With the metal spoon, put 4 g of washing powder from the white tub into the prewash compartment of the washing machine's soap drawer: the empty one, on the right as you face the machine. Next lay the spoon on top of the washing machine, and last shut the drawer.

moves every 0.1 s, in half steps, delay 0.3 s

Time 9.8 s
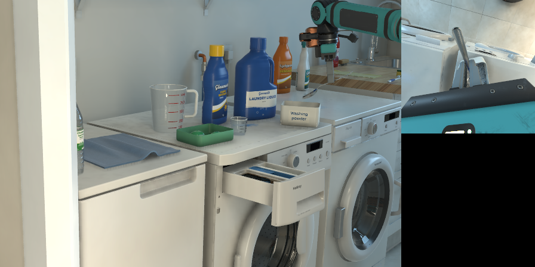C513 R613573758513599497475500403008

R491522501497498497500
R482542504496500492500
R475556506497500490500
R470562506498500489500
R471560504498500489500
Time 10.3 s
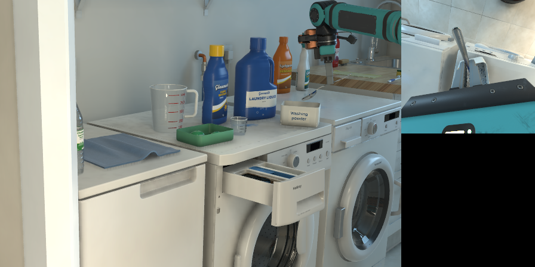C513 R612575758515599496476500403008

R473552505498500489500
R477540504499500491500
R480532503499500497500
R482528502502500507500
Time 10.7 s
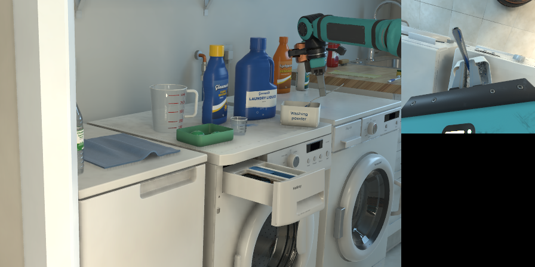C513 R607586759521598494475500403008

R484520503505500517500
R487514502508500524500
R491504501508500531500
R498492499510500538500
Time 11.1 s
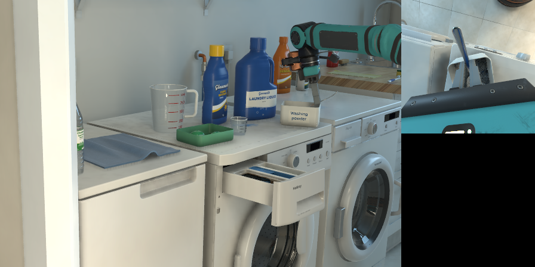C513 R603592760522597494475500403008

R507484498510500542500
R515480495511500545500
R517484493513500545500
R519490494513500547500
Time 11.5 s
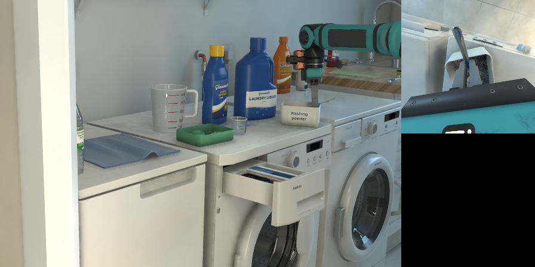C513 R601593761504600499475500403008

R518488496513500545500
R518484496511500545500
R517474493510500538500
R519466494507500528500
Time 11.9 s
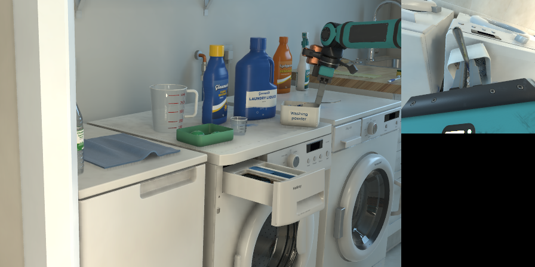C513 R604591760478597505476500403008

R515466495
R510476497502500507500
hold
hold
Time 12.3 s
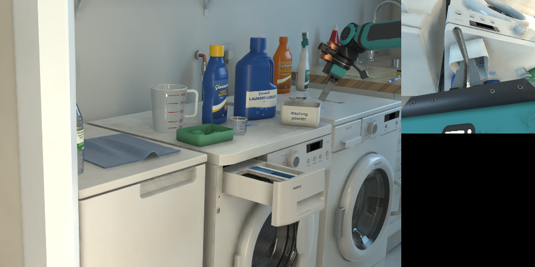C513 R606587759459591510476500403008

hold
hold
hold
R508484496496500488500
